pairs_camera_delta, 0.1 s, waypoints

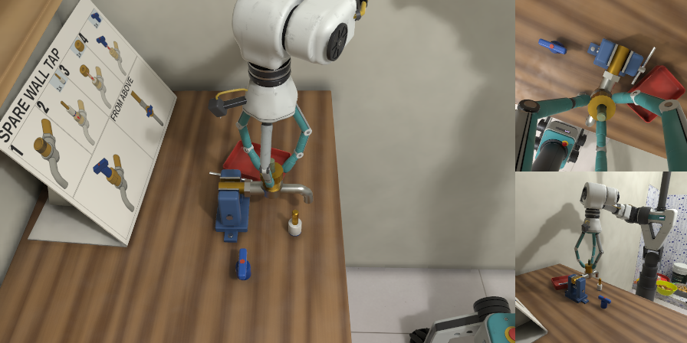R 25 0 874, 4 67 74, 17 -74 65, 34, tips 0 -22 199, 22 11 199, -19 12 199. Base. Camera 777, -4 -67 -74

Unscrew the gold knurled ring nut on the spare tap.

position x=+0 y=-1 z=+1 rotation rx=-0.6 ry=-7.0 rz=-7.1 grip=-15 thumb thumb_x=+0 thumb_y=+16 thumb_z=-5 index index_x=-19 index_y=-10 index_z=-6 middle middle_x=+17 middle_y=-11 middle_z=-6 | base forward=+0 left=-1 turn_left=+0.0
